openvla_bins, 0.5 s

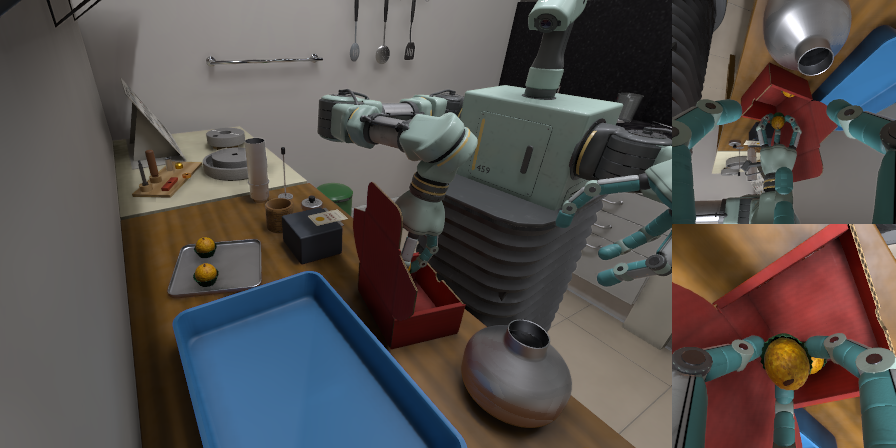R 117 77 673, -22 85 48, 71 47 -52, 39, tips 0 -27 146, 24 15 146, -23 13 146. L 338 31 470, -53 58 62, -19 63 -76, 81, tips 0 49 147, 42 -24 147, -42 -24 147. Base. Camera 503, 2 -87 -50

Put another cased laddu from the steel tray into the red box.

118 172 150 128 126 127 42 128 128 128 128 128 128 128 128 128 128 128 128 128 128 128 147 128 128 128 128 128 128 128 128 128 128 128 128
